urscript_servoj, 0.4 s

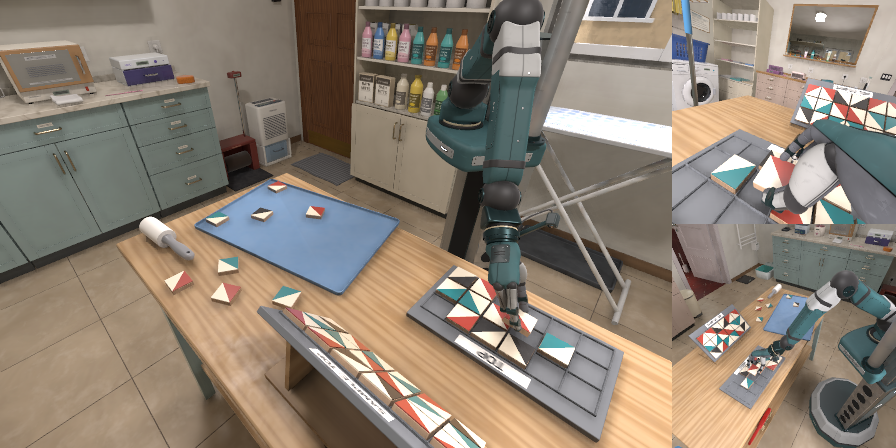R joints -73 49 103 -26 40, 220 644 61, -26 48 -84, 74 66 15, 28, tips 15 17 124, 15 75 126, 7 45 63. Torso joints 630. Base. Camera 615 986 554, -12 -81 -58, -99 15 -1
servoj([-1.2772, 0.8605, 1.7905, -0.4586, 0.7021])
rq_move(181)
set_thumb([0.015, 0.017, 0.124])
set_index([0.015, 0.075, 0.126])
set_middle([0.007, 0.045, 0.063])
set_torso([0.630])
set_base([0.000, 0.000, 0.0000])

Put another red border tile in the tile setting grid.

servoj([-1.3035, 0.8898, 1.7581, -0.4597, 0.7043])
rq_move(220)
set_thumb([0.016, 0.030, 0.122])
set_index([0.016, 0.063, 0.123])
set_base([0.000, 0.000, -0.0001])
